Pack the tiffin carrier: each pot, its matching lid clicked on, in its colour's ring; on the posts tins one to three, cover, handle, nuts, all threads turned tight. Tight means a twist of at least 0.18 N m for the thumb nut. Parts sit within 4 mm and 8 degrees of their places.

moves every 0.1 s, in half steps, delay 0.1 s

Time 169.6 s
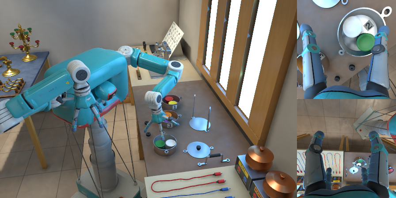C532 R435649450500600500555500583126t500427623i572500623m500572623r428500623e376620418 L513721523519598501505500400126t500590614i591500613m500408611r408500611e534662587

L520492601500504506500t500494504i514500486m500510507
L519492603502504506500t500488509m500506504r507500504
L520494601502504506500t500488508
L522494601500502508500t500498501i503500497m500506503r506500503
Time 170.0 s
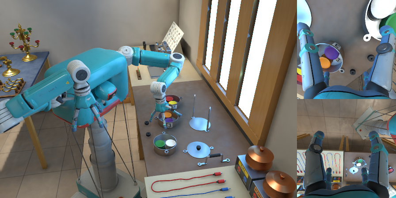C532 R435649450500600500555500583126t500427623i572500623m500572623r428500623e376620418 L517720545515599500501500400126t500587614i598500607m500420619r419500618e537659611

L521492603500502508500t500501499i503500496m500501500r500500501
L519492603502504506500t500497502i495500505r499500500
L520492601502504506500t500497502i491500507m500498499r499500499
L522492601502504506500t500497503i493500506
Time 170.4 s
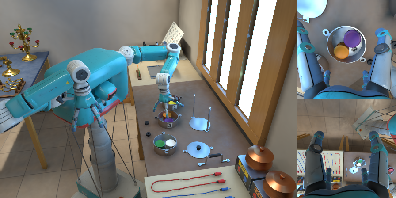C532 R435649450500600500555500583126t500427623i572500623m500572623r428500623e376620418 L522719567510600500499500400126t500583617i600500605m500422620r421500620e533652637

L521492603500504506500t500498501i497500502
L521492603500504506500i501500498
L520492601502504506500i503500496
L520492599502504506500t500502499i507500493r498500499
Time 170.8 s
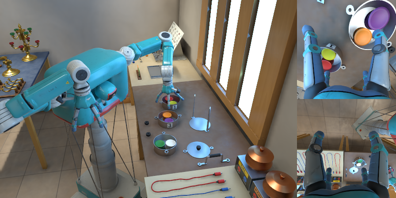C532 R435649450500600500555500583126t500427623i572500623m500572623r428500623e376620418 L525718587506600499496500400126t500579619i590500614m500421619r422500620e520639658

L520492593502502506500t500497502i509500492m500509504r507500503
L515494573500502504500t500500501i510500490m500501500r500500501
L510496550500502504500i500500498r499500500
L505496526t500501499i497500501
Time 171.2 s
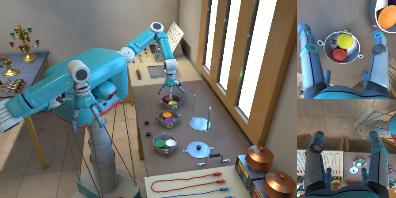C532 R435649450500600500555500583126t500427623i572500623m500572623r428500623e376620418 L530717609501600500494500400126t500578620i595500609m500425621r424500621e506627668

Li494500503m500498499
Li490500507
Li488500508m500499500
hold
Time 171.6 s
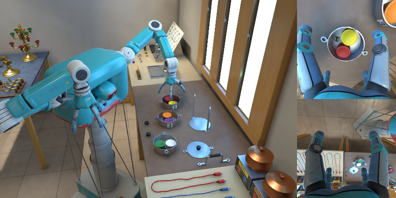C532 R435649450500600500555500583126t500427623i572500623m500572623r428500623e376620418 L531717612500600500493500400126t500578620i590500612m500422620r421500620e504626669

Lt500502499i495500503m500498499r498500499
Lm500498499
Lt500502499
hold
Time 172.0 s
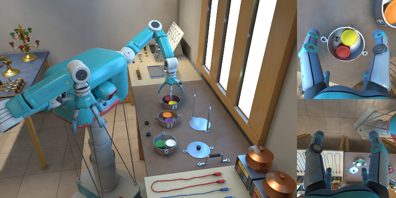C532 R435649450500600500555500583126t500427623i572500623m500572623r428500623e376620418 L531717612500600500493500400126t500580619i581500618m500420619r420500619e504626669

hold
hold
L500518500
L502538500
